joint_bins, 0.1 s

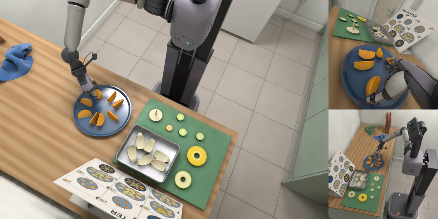R joints 122 75 25 96 -34 -38 -56, 425 -279 53, -21 23 -95, 76 65 -1, 50, tips 13 -5 104, 13 80 105, 5 37 62, -8 34 55. Torso joints 828. Base. Camera 800 160 1016, -42 -11 -90, -44 89 10

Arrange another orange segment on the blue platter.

138 114 110 138 115 151 150 150 128 128 128 128 128 128 128 128 128 128 128 128 128 128 128 128
